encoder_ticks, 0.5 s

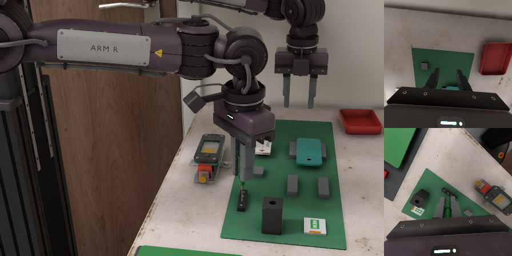R joints -9 2 -21 94 10 -85 -31, 381 -114 69, -1 0 -100, -66 75 1, 13. L joints 8 6 0 76 -46 -81 -45, 470 215 65, 0 0 -100, 100 1 0, 42. Torso joints 889. Base. Camera 464 -847 496, -20 88 -42, 98 21 -4
1948,2074,1812,3121,2164,1078,1697,13,2144,2119,2046,2909,1525,1121,1539,42,889,0,0,2048

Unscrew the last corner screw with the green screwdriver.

1948,2073,1812,3119,2164,1080,1697,0,2144,2119,2046,2908,1525,1122,1539,42,889,0,0,2048
